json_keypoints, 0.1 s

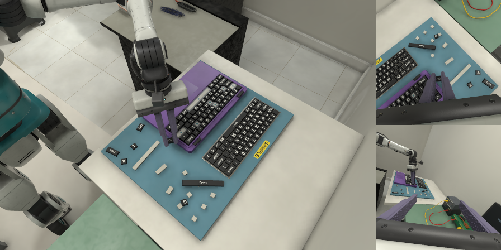R 432 -206 1117, 54 82 -19, 83 -48 29, 128. L 495 298 928, 28 -19 -94, -56 -83 0, 16. Base. Camera 747 79 1559, -33 39 -86, 79 62 -2
{"right": {"points": [366.5, -303.9, 1139.5, 370.6, -170.1, 1095.3, 492.9, -241.4, 1138.5]}, "left": {"points": [461.9, 320.6, 1040.7, 485.3, 283.2, 927.7, 505.3, 312.9, 927.7]}, "base": [0.0, 0.0, 0.000]}

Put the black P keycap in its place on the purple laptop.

{"right": {"points": [366.5, -303.7, 1139.6, 370.6, -169.9, 1095.4, 492.9, -241.2, 1138.6]}, "left": {"points": [460.9, 324.1, 1040.7, 490.5, 291.9, 927.7, 504.6, 322.8, 927.7]}, "base": [0.1, 0.0, 0.000]}
